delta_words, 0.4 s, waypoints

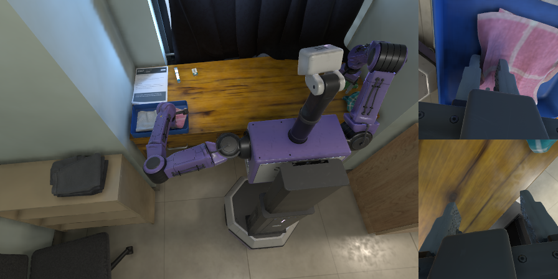R 644 1015 842, 0 100 0, 76 0 -65, 80. L -253 1152 717, -2 97 23, -8 -23 97, 22. Base. Camera 1179, -4 88 47, 100 4 0

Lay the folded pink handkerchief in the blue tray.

R right 0 L right 1 up 1 near 13 tipnear 6 tipright 1 open 8 B500500500
